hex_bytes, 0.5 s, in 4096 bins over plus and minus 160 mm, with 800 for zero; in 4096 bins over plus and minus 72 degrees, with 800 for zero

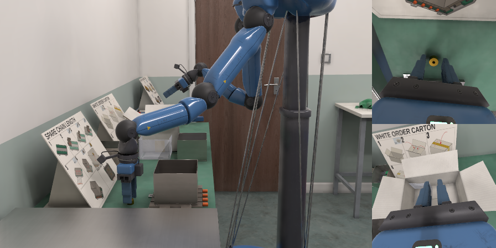R -107 245 2041, -82 57 -6, -7 0 100, 19. L -194 487 1225, -1 100 0, 17 0 99, 40. Base. Camera 512, 0 19 98, 100 1 0

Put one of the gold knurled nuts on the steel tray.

800800800800800800CBF7FE803802800800800FF5800800800
